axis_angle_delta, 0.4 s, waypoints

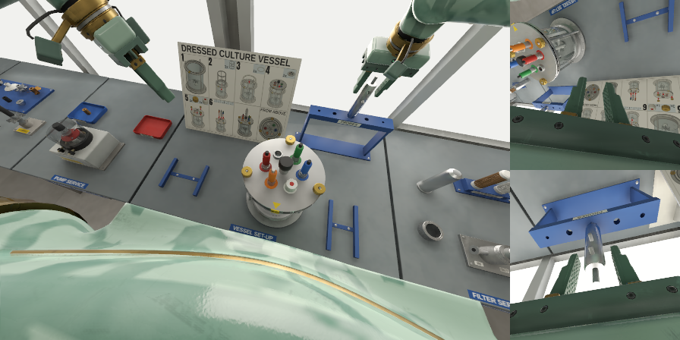R 599 -178 1079, 21 0 -98, 0 100 0, 46. L 374 281 1144, 0 -42 -91, 50 79 -36, 26. Base. Head 15 62. Camera 119 17 1384, 46 12 -88, 25 -97 0

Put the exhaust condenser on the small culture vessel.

right position: 0.0 0.0 -0.9; rotation: 0.20 -0.87 0.46 0.1
left position: 0.0 0.0 0.0
base: 0.0 0.0 0.0
head: -0.1 0.0
